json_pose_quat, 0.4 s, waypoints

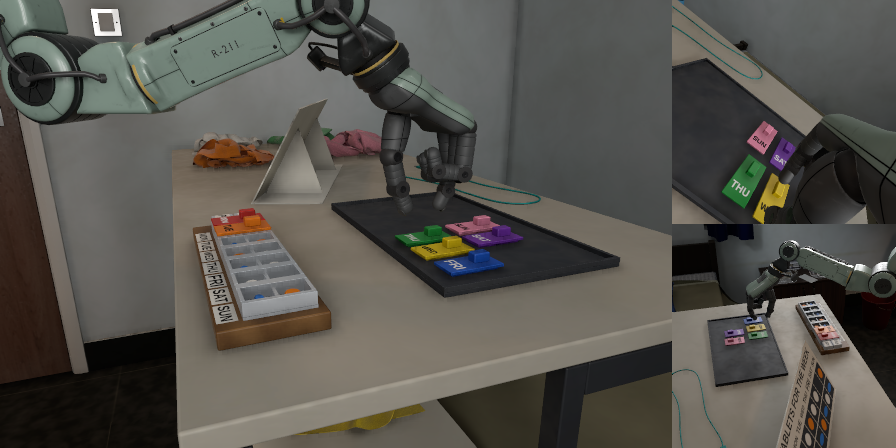R 684 -177 78, -2 0 -100, 99 13 -2, 16, tips 19 32 148, 20 81 150, 8 51 89, -14 48 79. Base. Camera 448 -745 230, 20 94 -29, 98 -22 -3
{"arm": {"position": [0.684, -0.177, 0.078], "rotation": [0.008, -0.660, -0.751, 0.005], "gripper": 0.016, "thumb": [0.019, 0.032, 0.148], "index": [0.020, 0.081, 0.150], "middle": [0.008, 0.051, 0.089], "ring": [-0.014, 0.048, 0.079]}, "base": [0.000, 0.000, 0.000]}

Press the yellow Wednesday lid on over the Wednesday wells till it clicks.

{"arm": {"position": [0.722, -0.191, 0.065], "rotation": [-0.001, -0.657, -0.754, 0.001], "thumb": [0.019, 0.031, 0.148], "index": [0.020, 0.080, 0.150]}}
